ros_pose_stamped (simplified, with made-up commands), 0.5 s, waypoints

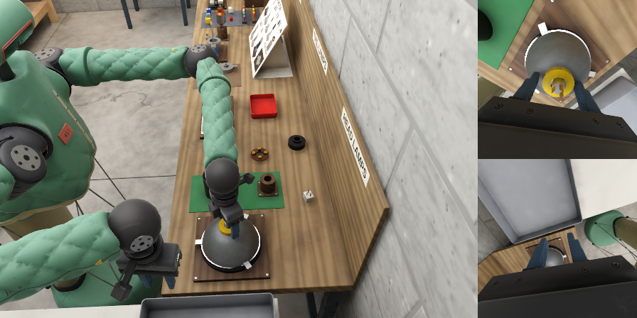R 463 -604 1072, 0 0 -100, -98 21 0, 38. L 623 -383 919, 0 0 -100, 36 -93 0, 69. Base. Camera 611 -969 1782, 6 70 -72, 99 -14 -4
right_pose: {position: {x: 0.4630, y: -0.6039, z: 1.0724}, orientation: {x: -0.627, y: 0.779, z: -0.001, w: 0.000}}
right_gripper: {position: 0.0383}
left_pose: {position: {x: 0.6226, y: -0.3830, z: 0.9193}, orientation: {x: 0.983, y: 0.182, z: 0.001, w: 0.000}}
left_gripper: {position: 0.0688}
base: {forward: 0.0000, left: 0.0000, turn_left: 0.000}

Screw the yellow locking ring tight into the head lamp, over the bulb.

right_pose: {position: {x: 0.4631, y: -0.6038, z: 1.0723}, orientation: {x: -0.631, y: 0.776, z: 0.000, w: -0.002}}
left_pose: {position: {x: 0.6226, y: -0.3830, z: 0.9193}, orientation: {x: 0.758, y: 0.652, z: 0.000, w: -0.002}}
base: {forward: 0.0001, left: -0.0004, turn_left: 0.000}
